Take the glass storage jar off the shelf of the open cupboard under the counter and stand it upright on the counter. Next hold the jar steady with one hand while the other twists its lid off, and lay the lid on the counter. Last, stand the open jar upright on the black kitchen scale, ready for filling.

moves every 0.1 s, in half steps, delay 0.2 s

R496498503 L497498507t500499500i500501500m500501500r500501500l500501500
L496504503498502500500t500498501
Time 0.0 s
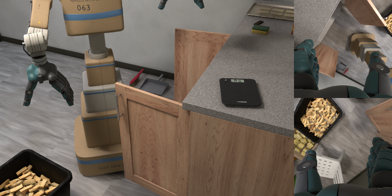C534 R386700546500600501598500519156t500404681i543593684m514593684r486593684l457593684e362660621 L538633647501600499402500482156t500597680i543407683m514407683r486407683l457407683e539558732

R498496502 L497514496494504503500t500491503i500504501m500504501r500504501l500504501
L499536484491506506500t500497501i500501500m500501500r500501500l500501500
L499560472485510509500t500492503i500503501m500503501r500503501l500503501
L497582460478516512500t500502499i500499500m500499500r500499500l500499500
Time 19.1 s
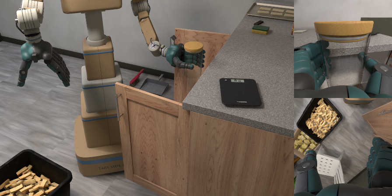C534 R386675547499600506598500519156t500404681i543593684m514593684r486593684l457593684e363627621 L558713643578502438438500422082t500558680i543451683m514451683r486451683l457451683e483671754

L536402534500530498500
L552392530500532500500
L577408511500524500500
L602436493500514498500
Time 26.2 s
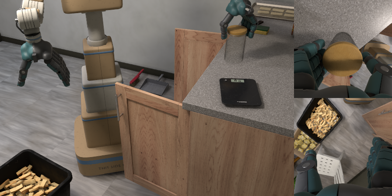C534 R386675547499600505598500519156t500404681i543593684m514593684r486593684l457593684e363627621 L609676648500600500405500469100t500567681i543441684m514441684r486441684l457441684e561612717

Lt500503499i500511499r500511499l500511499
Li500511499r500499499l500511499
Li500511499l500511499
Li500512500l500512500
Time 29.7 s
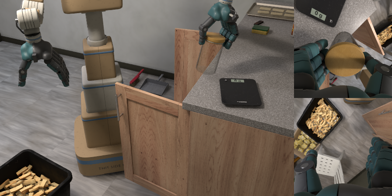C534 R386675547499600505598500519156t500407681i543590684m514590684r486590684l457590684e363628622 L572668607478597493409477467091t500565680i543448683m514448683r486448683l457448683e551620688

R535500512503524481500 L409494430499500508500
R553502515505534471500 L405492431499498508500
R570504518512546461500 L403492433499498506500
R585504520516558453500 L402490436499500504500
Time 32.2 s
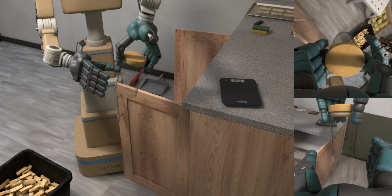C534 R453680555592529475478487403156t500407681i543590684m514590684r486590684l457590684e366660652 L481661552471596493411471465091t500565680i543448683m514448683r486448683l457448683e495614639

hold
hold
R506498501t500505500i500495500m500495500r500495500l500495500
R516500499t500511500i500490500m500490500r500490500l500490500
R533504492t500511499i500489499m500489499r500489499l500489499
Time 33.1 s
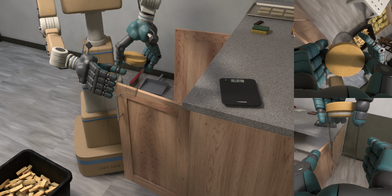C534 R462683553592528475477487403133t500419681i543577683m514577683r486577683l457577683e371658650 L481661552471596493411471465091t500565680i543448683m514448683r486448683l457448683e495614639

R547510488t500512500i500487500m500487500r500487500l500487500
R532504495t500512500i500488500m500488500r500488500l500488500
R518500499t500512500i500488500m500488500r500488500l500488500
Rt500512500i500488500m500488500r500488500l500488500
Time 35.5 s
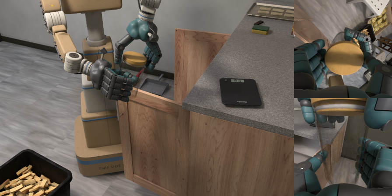C534 R476687548592529474477487404087t500440680i543553684m514553684r486553684l457553684e382648641 L481659552471596493411471464111t500573680i543436684m514436684r486436684l457436684e495614639

R495492509 L495480505t500498500m500499500
hold
Lt500498500
hold
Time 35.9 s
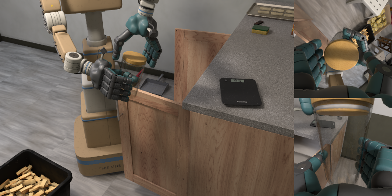C534 R475687548592529474477487404087t500440680i543553684m514553684r486553684l457553684e382648641 L481655552471596494411471464121t500576680i543429684m514429684r486429684l457429684e495611638

L497496507
hold
L497496509
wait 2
L497496507
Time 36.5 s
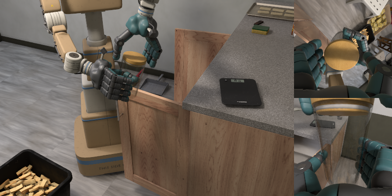C534 R476687549592529474477487404087t500440680i543553684m514553684r486553684l457553684e382648641 L481655552471596494411471464120t500575680i543429684m514429684r486429684l457429684e496611638

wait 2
L499496504t500493500i500505500m500505500r500505500l500505500
L499494504t500488500i500511500m500511500r500511500l500511500
Lt500487500i500512500m500512500r500512500l500512500
L497494507t500487500i500512500m500512500r500512500l500512500
Lt500487500i500512500m500512500r500512500l500512500
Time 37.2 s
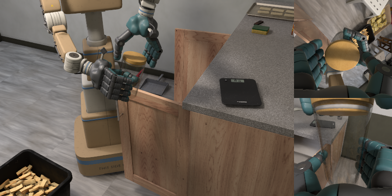C534 R476687549592529474477487404087t500440680i543553684m514553684r486553684l457553684e382648641 L481655552471596494411471464111t500570680i543434684m514434684r486434684l457434684e496611638

Lt500487500i500512500m500498500r500512500l500512500
Lt500500501i500512500r500499500l500512500
Ll500512500
Li500512500
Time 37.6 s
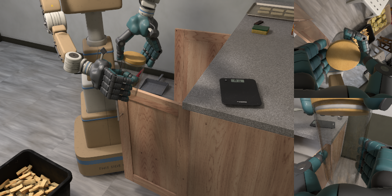C534 R475687548592528474477487404087t500440680i543553684m514553684r486553684l457553684e381648641 L482655552471596494411471464092t500562680i543444684m514444684r486444684l457444684e496611638

Lt500499500
Lt500501500
hold
Ll500511500
Lt500490500i500503499m500503499r500503499l500503499
Lt500480499i500507499m500507499r500507499l500507499
Lt500471498i500511499m500511499r500511499l500511499
hold
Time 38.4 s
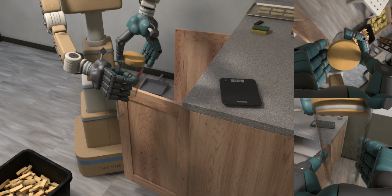C534 R475687548592528474477488404087t500440680i543553684m514553684r486553684l457553684e381648641 L482655552472596494411471464092t500564680i543445684m514445684r486445684l457445684e496611638

Lt500473498i500513499m500514499r500514499l500513499
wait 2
L495496505500494500500
L495496505502488500500
L495494507506476501500
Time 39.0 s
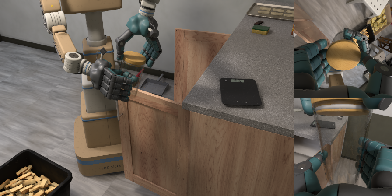C534 R475687549592528474477488404087t500440680i543553684m514553684r486553684l457553684e381648641 L482655552471596494411471464090t500562680i543445683m514445683r486445683l457445683e496611638

L495494507511466502500
L495494507513456504500
L495494505515452504500
L495494507515450504500
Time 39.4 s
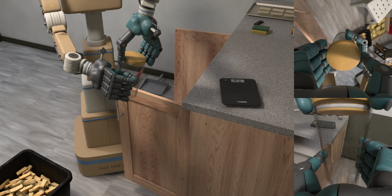C534 R475687549593528475477487403087t500440680i543553684m514553684r486553684l457553684e381648641 L482655552472596493421473445090t500562680i543445683m514445683r486445683l457445683e496611638

L495494507515450504500
L495492507515454504500
L497490507513458504500
L499486506509466503500
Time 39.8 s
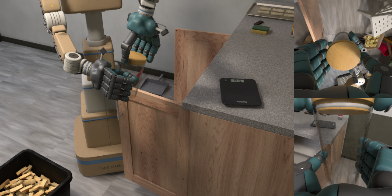C534 R475687549593528475477487403087t500440680i543553684m514553684r486553684l457553684e381648641 L482655552472596494448479417090t500562680i543445683m514445683r486445683l457445683e496611638

L501484508506474501500
L501480508506482501500
L501478508504490501500
L501478508
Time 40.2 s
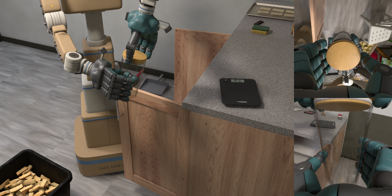C534 R476687549592529474477487404087t500440680i543553684m514553684r486553684l457553684e382648641 L482653552472596494470485406090t500562680i543445683m514445683r486445683l457446683e496610638

L501484508
L499488508
hold
hold
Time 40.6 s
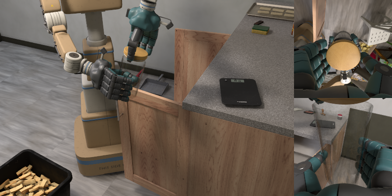C534 R476687549592529474477487404087t500440680i543553684m514553684r486553684l457553684e382648641 L483649552472596494472486405090t500562680i543445683m514445683r486445683l457446683e497608638

L495496507500498500500
hold
hold
L506490511498502500500
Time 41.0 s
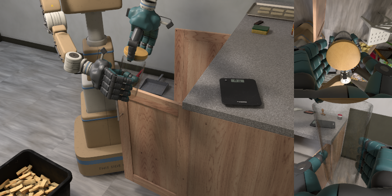C534 R476687549592529474477487404087t500440680i543553684m514553684r486553684l457553684e382648641 L483649552472596494473486405090t500562680i543445683m514445683r486445683l457446683e497608638

L521486517498504502500
L549488526497506505500
L575496536497506505500
L595512545499504504500
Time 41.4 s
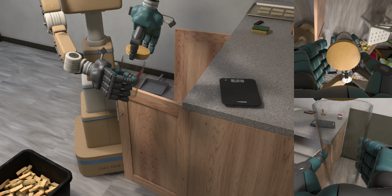C534 R475687548592529474477487404087t500440680i543553684m514553684r486553684l457553684e382648641 L487648554471595494471485405090t500562680i543445683m514445683r486445683l457446683e499609638

L604526549499504504500
R497492507 L604538553500504500500
L599542554501502496500
L593544559503502493500
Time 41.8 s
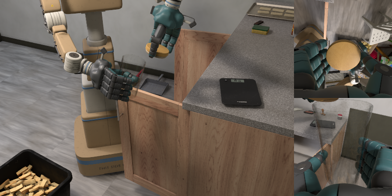C534 R476687549592529474477487404087t500440680i543553684m514553684r486553684l457553684e381648641 L509652562468594493468483407090t500562680i543445683m514445683r486445683l457446683e513613645

L594544563503502493500
L592542565505502491500
L593542567505502491500
L591542570504502489500
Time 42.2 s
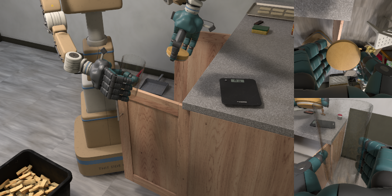C534 R476687549592529474477487404087t500440680i543553684m514553684r486553684l457553684e381648641 L530663575471596496466486407090t500562680i543445683m514445683r486445683l457446683e524619655

L589542572504502489500
L587542572504502489500
L587542572504502487500
L587542572502502487500
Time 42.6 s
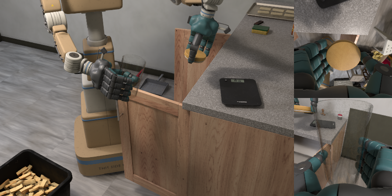C534 R476687549592529474477487404087t500440680i543553684m514553684r486553684l457553684e381648641 L551673589478598499463491407090t500562680i543445683m514445683r486445683l457446683e534623666

L586544573502502487500
L584548573502502486500
L581552571501502484500
L574560564499504484500
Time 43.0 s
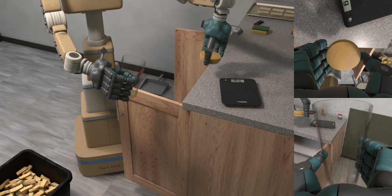C534 R476687549592529474477487404087t500440680i543553684m514553684r486553684l457553684e381648641 L572684604486599502461496408090t500562680i543445683m514445683r486445683l457446683e541626677

L560568557497504484500
L539564540496504487500
L522554525496502490500
L506538511
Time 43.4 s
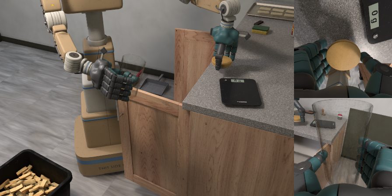C534 R476687549592529474477487404087t500440680i543553684m514553684r486553684l457553684e381648641 L588699617497600501458500409090t500562680i543445683m514445683r486445683l457446683e545630687

L499524506499500496500
L496512503
L494508503
hold
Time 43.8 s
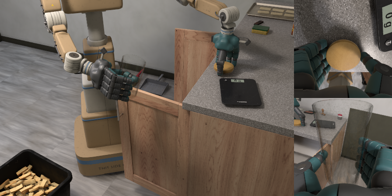C534 R476687549592529474477487404087t500440680i543553684m514553684r486553684l457553684e381648641 L590707619500600500457500410090t500562680i543445683m514445683r486445683l457446683e544633690

L494502503
hold
hold
L496500503t500480499i500510500m500510500r500510500l500510500
L497496505498502498500t500493500i500503500m500503500r500503500l500503500
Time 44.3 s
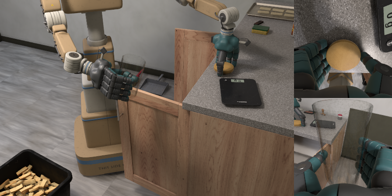C534 R476687549592529474477487404087t500440680i543553684m514553684r486553684l457553684e381648641 L590708619500600501456501410090t500562680i543446683m514445683r486446683l457446683e544633689

Lt500501500i500499500m500499500r500499500l500499500
Lt500501500i500499500m500499500r500499500l500499500
Lt500501500i500498500m500498500r500498500l500498500
L494494503t500501500i500497500m500497500r500497500l500497500
L494482503t500505500i500493500m500492500r500493500l500492500
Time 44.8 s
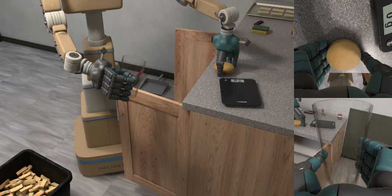C534 R476687549592529474477487404087t500440680i543553684m514553684r486553684l457553684e381648641 L590708619501600501456501410093t500564680i543445683m514445683r486445683l457445683e544633689

L492466503t500511500i500488500m500485500r500488500l500485500
L487446498498506500500t500516500i500484500m500482500r500484500l500483500
L476432492496516503500t500517500i500482500m500482500r500485500l500482500
L453426476491530508500t500515501i500484500m500484500r500488500l500484500
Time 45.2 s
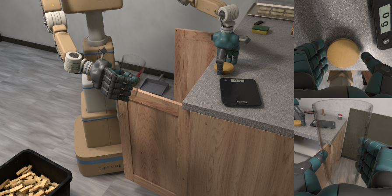C534 R476687549592529474477487404087t500440680i543553684m514553684r486553684l457553684e381648641 L590704619501600500455500411110t500570680i543434684m514434684r486434684l457434684e545633691

L432430459488544510500t500512500m500487500r500489500l500487500
L416438446482554511500i500492500m500492500r500492500l500492500
L406444437476558512500
L402450436473556511500
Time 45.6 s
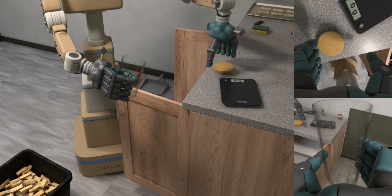C534 R476687549592529474477487404087t500440680i543553684m514553684r486553684l457553684e381648641 L581691613497600494438493422142t500585681i543418684m514418684r486418684l457418684e547631693

L399452434471554511500
L396454437469552509500
L396454439467552510500
L396454441467550508500
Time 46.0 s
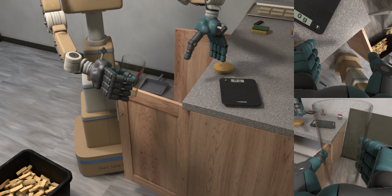C534 R476687549592529474477487404087t500440680i543553684m514553684r486553684l457553684e381648641 L558680597482596478411474462150t500589680i543413684m514413684r486413684l457413684e545632691

L394454441465550508500
L394456441465548506500
L395456443463546506500
L393454445463544506500
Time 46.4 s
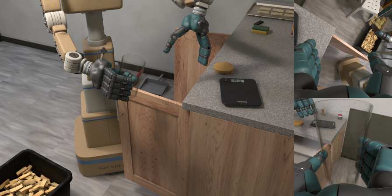C534 R476687549592529474477487404087t500440680i543553684m514553684r486553684l457553684e381648641 L535670583466587465406466506150t500589680i543413684m514413684r486413684l457413684e541635686

L394454449461542507500
L394452451460540505500
L399454454460538505500
L410460461466532504500
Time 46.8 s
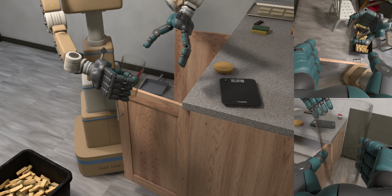C534 R476687549592529474477487404087t500440680i543553684m514553684r486553684l457553684e381648641 L512661570449574456416470546150t500589680i543413684m514413684r486413684l457413684e534638679

L428468470472524503500
L450476482480516501500
L470484491488508502500
L486490498494504501500
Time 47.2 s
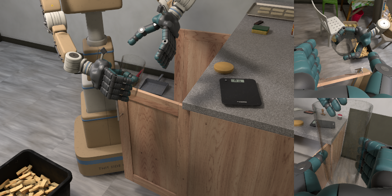C534 R475687548592529474477487404087t500440680i543553684m514553684r486553684l457553684e381648641 L494654562437562453430483570150t500589680i543413684m514413684r486413684l457413684e526640672

L494494501
hold
hold
hold
hold
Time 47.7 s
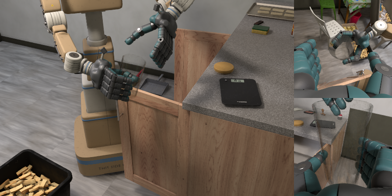C534 R476687549592529474477487404087t500440680i543553684m514553684r486553684l457553684e381648641 L492652561436560453433485572150t500589680i543413684m514413684r486413684l457413684e524641671

hold
L496496503
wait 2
L489506494498500500500t500494500i500505500m500505500r500505500l500505500
L479518483t500489500i500511500m500511500r500511500l500511500
L465534472500498502500t500488500i500511500m500511500r500511500l500511500
L455542465t500489500i500511500m500511500r500511500l500511500
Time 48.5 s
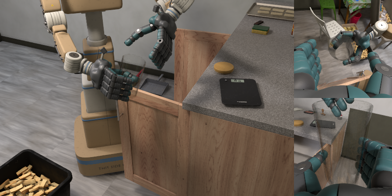C534 R476687549592529474477487404087t500440680i543553684m514553684r486553684l457553684e381648641 L490654559435560452433485572145t500587680i543416684m514416684r486416684l457416684e523641670

L458534471t500489500i500511500m500511500r500511500l500511500
L470520481498498500500t500489500i500511500m500511500r500511500l500511500
L486508492t500489500i500511500m500511500r500511500l500511500
Lt500489500i500511500m500511500r500511500l500511500
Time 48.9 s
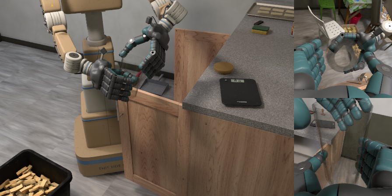C534 R475687548592529474477487404087t500440680i543553684m514553684r486553684l457553684e381648641 L482662552435559452433484572118t500574681i543430684m514430684r486430684l457430684e515643666

Lt500489500i500511500m500511500r500511500l500511500
Lt500489500i500511500m500511500r500511500l500511500
Lt500501500i500511500m500511500r500511500l500511500
Li500511500m500499500r500498500l500511500
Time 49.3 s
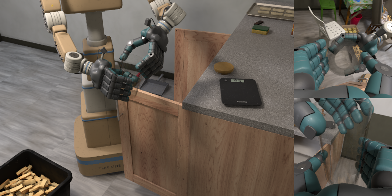C534 R476687549592529474477487404087t500440680i543553684m514553684r486553684l457553684e382648641 L482663552435559451432484572094t500563681i543443684m514443684r486443684l457443684e513643665

Li500511500l500511500
Li500511499l500511499
Lt500500499
L497496505
Li500511499l500511499
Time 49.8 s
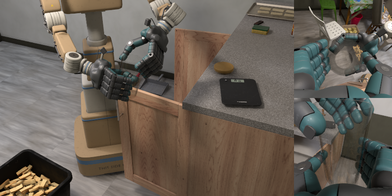C534 R475687549592528474477487404087t500440680i543553684m514553684r486553684l457553684e381648641 L482663551435559451432485572094t500567680i543447684m514447684r486447684l457447684e513643665

Lt500499500i500512499l500512499
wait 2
Rt500514500i500494500m500494500r500494500l500494500 Lt500493501i500502500m500502500r500502500l500502500
R497492505500500500500t500501500i500501500m500501500r500501500l500501500 L495496505500502500500t500482500i500506499m500506499r500506499l500506499
Rt500499500 Lt500473499i500510499m500510499r500510499l500510499
Rt500499500i500502500m500502500r500502500l500502500 L497496505500500500500t500471499i500511499m500512499r500512499l500512499
Rt500499500i500502500m500502500r500502500l500502500 Li500513499m500513499r500513499l500513499
Rt500498500i500503500m500503500r500503500l500503500
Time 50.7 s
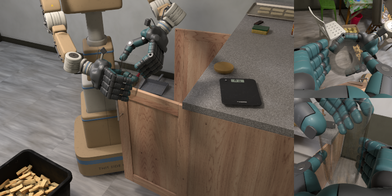C534 R475687549592528474477486404090t500438680i543554684m514554684r486554684l457554684e381648641 L482663551435559451432485572091t500565680i543448684m514448684r486448684l457448684e513643665

Rt500493500i500509500m500509500r500509500l500510500
Rt500486500i500514500m500514500r500514500l500514500
R487490508t500481500i500518500m500518500r500518500l500518500
R474490513t500481500i500518500m500518500r500518500l500518500
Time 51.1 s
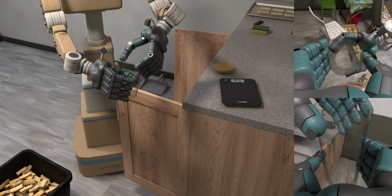C534 R476686549592528474477486404097t500435680i543558684m514558684r486558684l457558684e381648641 L482664552435559451432485572091t500564680i543448684m514448684r486448684l457448684e513643665

R452484518t500489500 L504494501500498500500
R437478523 L516496499502494498500
R429476524 L538500496504488497500
R431476524 L558504494506482497500
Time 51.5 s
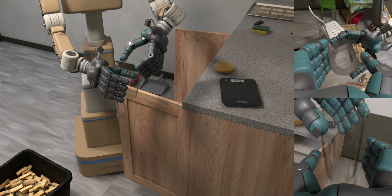C534 R472685549592529474477486404133t500418680i543577684m514577684r486577684l457577684e378652644 L482664551435559451432485572091t500564680i543448684m514448684r486448684l457448684e513643665

R448480519 L581504496507476495500
R470486513 L597502498509472492500
R485492507 L606496502509472492500
L607492506509472492500
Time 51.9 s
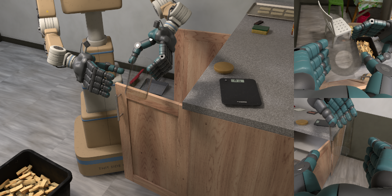C534 R458681554592529474477486404139t500415680i543580684m514580684r486580684l457580684e369659651 L492665550442562447425484564091t500564680i543448684m514448684r486448684l457448684e518641667

R496496503 L605488508509472492500
L604484513509470492500
L606482514507470493500
L606484516507470493500
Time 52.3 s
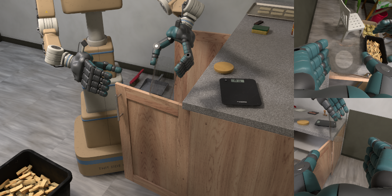C534 R455680554592529474477486404139t500415680i543580684m514580684r486580684l457580684e368660651 L519666550460570441411485543091t500564680i543448684m514448684r486448684l457448684e526637669

L606484516507470493500
L604482517507470493500
L603482519505468491500
L603482521503468491500
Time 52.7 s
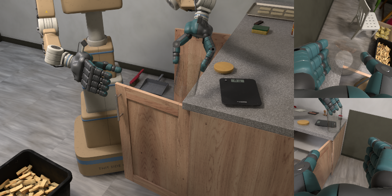C534 R455680554592529474477486404139t500415680i543580684m514580684r486580684l457580684e367660651 L544664552477575438403488521091t500564680i543448684m514448684r486448684l457448684e534631672

L603484523503468491500
L603484523503466491500
L604488525503464491500
L600498525503464491500
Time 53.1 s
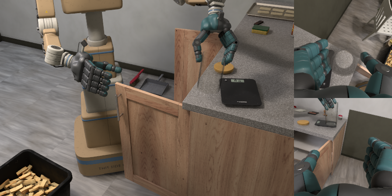C534 R455680554592528474477486404139t500415680i543580684m514580684r486580684l457580684e367660651 L568662556496578438400493497091t500564680i543448684m514448684r486448684l457448684e539626674

L587512520501466494500
L567524515499468494500
L542530511499476496500
L520528509499484496500
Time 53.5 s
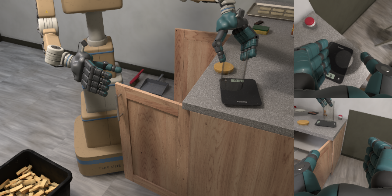C534 R455680554592529474477486404139t500415680i543580684m514580684r486580684l457580684e367660651 L590663560516579441404498471091t500564680i543448684m514448684r486448684l457448684e542622674

L503522506
L495518505500498498500
L495512505
L495506505
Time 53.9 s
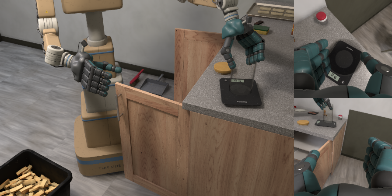C534 R455680554592529474477486404139t500415680i543580684m514580684r486580684l457580684e367660651 L598670561525579444409500459091t500564680i543448684m514448684r486448684l457448684e540623673

L495500505
hold
hold
Lt500486500i500506499m500507499r500507499l500506499
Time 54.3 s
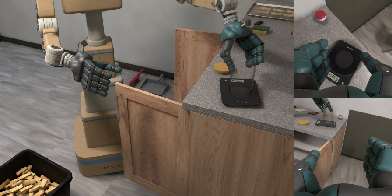C534 R455680554592528474477486404139t500415680i543580684m514580684r486580684l457580684e367660651 L597673561525578443409500459091t500564680i543448684m514448684r486448684l457448684e539624672

L495496507t500499500i500499500m500499500r500499500l500499500
L495496507498500500500t500501500
Lt500501500i500498500m500498500r500498500l500498500
L497494507500500500500t500501500i500498500m500498500r500498500l500498500
